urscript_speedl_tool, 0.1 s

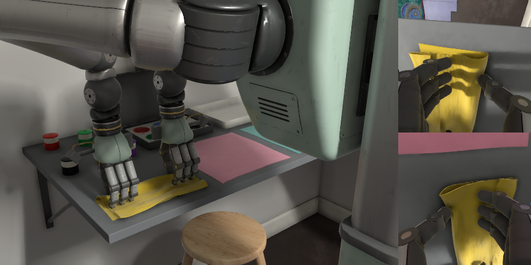R -61 457 930, 4 100 -4, 60 -5 -80, 37, tips 0 -28 145, 23 27 147, 0 26 147, -23 26 147. L -192 458 828, 4 100 -4, -60 5 80, 37, tips 0 28 145, 23 -26 147, 0 -26 147, -23 -26 147. Base. Camera 479, 0 35 94, 100 1 0

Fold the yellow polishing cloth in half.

speedl(in_tool([-0.004, -0.003, 0.009, 0.00, 0.00, 0.00]), a=5) # right
rq_move(180) # right
set_thumb([0.000, 0.000, 0.000]) # right
set_index([0.000, 0.000, 0.000]) # right
set_middle([0.000, 0.000, 0.000]) # right
set_ring([0.000, 0.000, 0.000]) # right
speedl(in_tool([-0.001, -0.003, 0.009, 0.00, 0.00, 0.00]), a=5) # left
rq_move(179) # left
set_thumb([0.000, 0.000, 0.000]) # left
set_index([0.000, 0.000, 0.000]) # left
set_middle([0.000, 0.000, 0.000]) # left
set_ring([0.000, 0.000, 0.000]) # left
set_base([0.000, 0.000, 0.00])
